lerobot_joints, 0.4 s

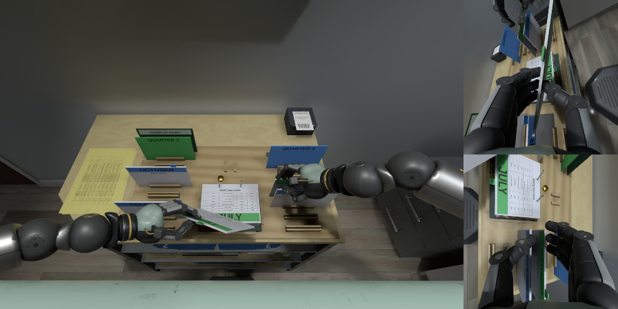R joints 24 68 -47 131 -45 -24 112, 435 -166 203, 39 48 -79, 88 7 47, 16, tips 0 -18 145, 23 16 147, 0 16 147, -23 16 147. L joints 6 79 -58 136 -9 -4 87, 324 111 208, 32 -78 -53, -82 6 -57, 0, tips 0 9 144, 23 -6 146, 0 -6 146, -23 -6 145. Torso joints 898. Base. Head 0 55. Camera 125 0 794, 57 0 -82, 0 -100 0
{"right_j1.pos": 23.5, "right_j2.pos": 67.9, "right_j3.pos": -46.8, "right_j4.pos": 131.1, "right_j5.pos": -45.5, "right_j6.pos": -24.2, "right_j7.pos": 112.3, "right_grip.pos": 13, "right_thumb_x.pos": 0.0, "right_thumb_y.pos": -17.9, "right_thumb_z.pos": 145.2, "right_index_x.pos": 23.0, "right_index_y.pos": 16.5, "right_index_z.pos": 146.8, "right_middle_x.pos": 0.0, "right_middle_y.pos": 15.9, "right_middle_z.pos": 146.8, "right_ring_x.pos": -23.0, "right_ring_y.pos": 16.2, "right_ring_z.pos": 146.8, "left_j1.pos": 6.3, "left_j2.pos": 79.0, "left_j3.pos": -58.2, "left_j4.pos": 136.3, "left_j5.pos": -8.9, "left_j6.pos": -4.2, "left_j7.pos": 86.8, "left_grip.pos": 0, "left_thumb_x.pos": 0.0, "left_thumb_y.pos": 8.9, "left_thumb_z.pos": 143.5, "left_index_x.pos": 23.0, "left_index_y.pos": -5.8, "left_index_z.pos": 146.1, "left_middle_x.pos": 0.0, "left_middle_y.pos": -5.8, "left_middle_z.pos": 146.2, "left_ring_x.pos": -23.0, "left_ring_y.pos": -6.2, "left_ring_z.pos": 145.4, "t1.pos": 897.8, "forward.pos": 0.0, "left.pos": 0.0, "turn_left.pos": 0.0, "pan.pos": 0.0, "tilt.pos": 55.0}

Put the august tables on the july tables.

{"right_j1.pos": 36.9, "right_j2.pos": 64.6, "right_j3.pos": -45.8, "right_j4.pos": 119.0, "right_j5.pos": -69.9, "right_j6.pos": -13.8, "right_j7.pos": 126.3, "right_grip.pos": 13, "right_thumb_x.pos": 0.0, "right_thumb_y.pos": -18.3, "right_thumb_z.pos": 145.5, "right_index_x.pos": 23.0, "right_index_y.pos": 17.1, "right_index_z.pos": 146.4, "right_middle_x.pos": 0.0, "right_middle_y.pos": 16.0, "right_middle_z.pos": 146.8, "right_ring_x.pos": -23.0, "right_ring_y.pos": 16.5, "right_ring_z.pos": 146.9, "left_j1.pos": -0.6, "left_j2.pos": 70.6, "left_j3.pos": -64.1, "left_j4.pos": 133.4, "left_j5.pos": 11.1, "left_j6.pos": -4.5, "left_j7.pos": 63.9, "left_grip.pos": 0, "left_thumb_x.pos": 0.0, "left_thumb_y.pos": -20.4, "left_thumb_z.pos": 124.5, "left_index_x.pos": 23.0, "left_index_y.pos": 11.1, "left_index_z.pos": 137.2, "left_middle_x.pos": 0.0, "left_middle_y.pos": 10.9, "left_middle_z.pos": 137.6, "left_ring_x.pos": -23.0, "left_ring_y.pos": 8.4, "left_ring_z.pos": 137.9, "t1.pos": 898.9, "forward.pos": 0.0, "left.pos": -0.1, "turn_left.pos": 0.0, "pan.pos": 0.0, "tilt.pos": 55.0}
